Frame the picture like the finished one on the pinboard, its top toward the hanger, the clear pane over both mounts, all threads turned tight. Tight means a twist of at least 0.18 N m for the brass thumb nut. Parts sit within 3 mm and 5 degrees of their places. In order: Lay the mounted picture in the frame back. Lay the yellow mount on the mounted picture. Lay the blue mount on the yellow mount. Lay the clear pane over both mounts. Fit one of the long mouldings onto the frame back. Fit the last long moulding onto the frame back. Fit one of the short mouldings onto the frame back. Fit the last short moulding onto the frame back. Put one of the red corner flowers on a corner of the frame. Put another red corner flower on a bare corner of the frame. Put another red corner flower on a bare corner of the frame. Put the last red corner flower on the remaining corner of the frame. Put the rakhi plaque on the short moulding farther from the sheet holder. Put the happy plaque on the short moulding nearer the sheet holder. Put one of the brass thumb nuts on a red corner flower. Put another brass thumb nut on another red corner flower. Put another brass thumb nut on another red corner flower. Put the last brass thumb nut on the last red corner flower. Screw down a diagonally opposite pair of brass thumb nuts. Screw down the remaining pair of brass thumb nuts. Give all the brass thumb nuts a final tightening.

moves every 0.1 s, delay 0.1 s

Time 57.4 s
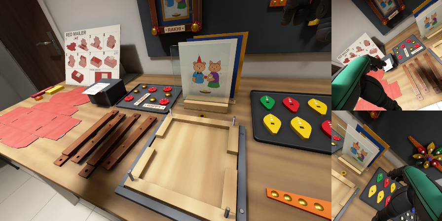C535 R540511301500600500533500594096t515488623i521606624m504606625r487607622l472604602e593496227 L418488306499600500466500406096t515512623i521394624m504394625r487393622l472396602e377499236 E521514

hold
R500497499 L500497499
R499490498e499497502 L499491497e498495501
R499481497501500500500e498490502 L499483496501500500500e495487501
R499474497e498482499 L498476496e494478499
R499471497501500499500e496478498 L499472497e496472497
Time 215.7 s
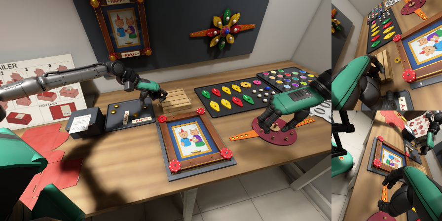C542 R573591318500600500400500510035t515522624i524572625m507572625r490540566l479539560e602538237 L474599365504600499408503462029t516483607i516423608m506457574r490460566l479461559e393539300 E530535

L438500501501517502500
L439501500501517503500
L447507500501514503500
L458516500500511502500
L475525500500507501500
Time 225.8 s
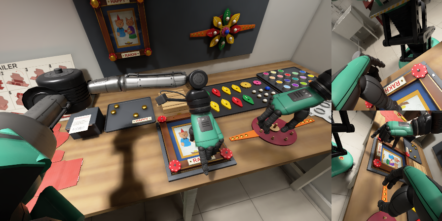C542 R573592318500600500400500510035t515522624i524572625m507572625r490540566l479539560e602538237 L513600306500600501479499598069t515511623i515398625m506456574r490460566l479461560e431547320 E530535

L467491532505469508500t500485501i500512500
L457498542505460510500t500487500i500511500
L455499543505458510500t500488500i500512500
L455500544506458510500t500487500i500511500e460488480
L456500543506459511500t500496500i500502500
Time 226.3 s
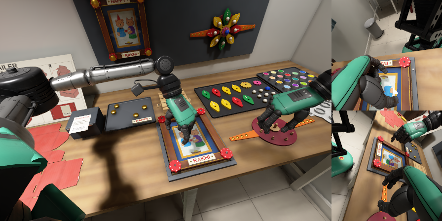C542 R573591318500600500400500510035t515522624i524572625m507572625r490540566l479539560e602538237 L493596325481598503425484564035t515489624i515421625m506456574r490460566l479461560e409541312 E530535

L456500544506459511500t500492499i500505499m500500497r500500497l500500498
L455500544506458511500t500499500i500502500m500500501r500500501l500499500
L455500544506458511500t500497500i500502500m500500501r500500501
L456500544506459511500t500498500i500503500m500500501r500500501l500500501
L459504541506462510500t500499500i500499500
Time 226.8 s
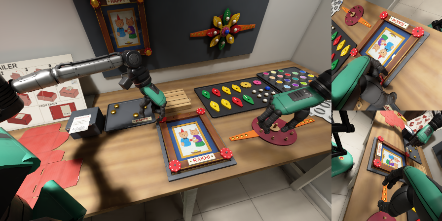C542 R573591318500600500400500510035t515522624i524572625m507572625r490540566l479539560e602538237 L472596345466594493406466505029t515484624i515424625m506456574r490460566l479460559e399539305 E530535

L464510536506466509500i500499500
L477519523504479506500
L490524510502491503500m500500501
L499518501
L501508499
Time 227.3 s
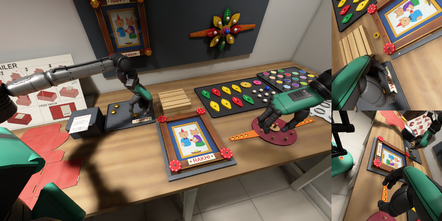C542 R573591318500600500400500510035t515522624i524572625m507572625r490540566l479539560e602538237 L460603357461591484416458466028t515483624i515424625m506456574r490460566l478461560e396539303 E530535

hold
hold
hold
L500508500
L500516499
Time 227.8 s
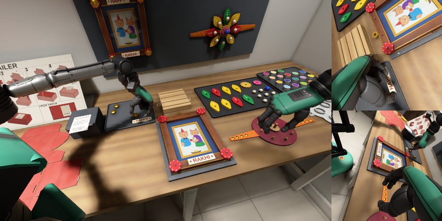C542 R573591318500600500400500510035t515522624i524572625m507572625r490540566l479539560e602538237 L460605357461591485416458466028t515483624i515424625m506456575r490460566l478461559e396540303 E530535

L500519499
L500515499
L500511500500501500500
L500508500e502498502
L499505504
